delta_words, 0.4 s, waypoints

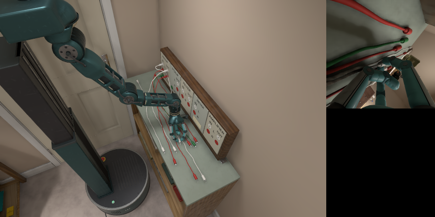R 74 1006 596, 17 64 -75, 12 -77 -63, 22, tips 0 30 106, 12 7 151, -12 7 151. Base. Camera 1864, -2 77 64, 100 2 0

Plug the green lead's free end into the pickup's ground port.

R left 3 down 5 away 1 tipaway 1 tipleft 1 close 15t500500500i483490489m517490489 B500500500
